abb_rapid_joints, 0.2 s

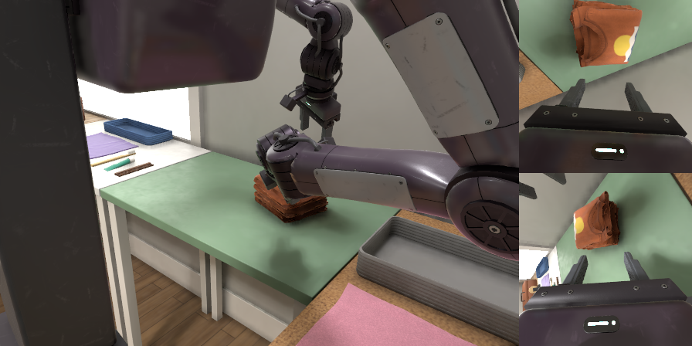R joints 23 32 -89 111 25 -46 92, 376 73 155, 61 47 -63, -9 -76 -65, 64. L joints 93 18 -116 92 -76 -24 -25, 536 133 225, 37 29 -88, 12 93 36, 70. Torso joints 898. Base. Camera -176 -428 482, 64 67 -38, 73 -68 2
T_ROB_R: MoveAbsJ [23.5,32.1,-89.2,110.7,25.3,-45.8,91.7], vmax, fine, tool0;
T_ROB_R: g_MoveTo 64.1;
T_ROB_L: MoveAbsJ [93.1,17.7,-116.0,92.0,-76.1,-23.9,-24.9], vmax, fine, tool0;
T_ROB_L: g_MoveTo 70.4;
Set_torso [897.7];
Set_base [0.0,0.0,0.0];

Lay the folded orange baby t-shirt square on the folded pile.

T_ROB_R: MoveAbsJ [23.1,32.6,-90.0,112.3,26.6,-46.2,90.4], vmax, fine, tool0;
T_ROB_R: g_MoveTo 69.5;
T_ROB_L: MoveAbsJ [95.9,29.9,-114.7,104.3,-72.3,-25.1,-26.1], vmax, fine, tool0;
Set_base [-0.1,0.1,0.0];
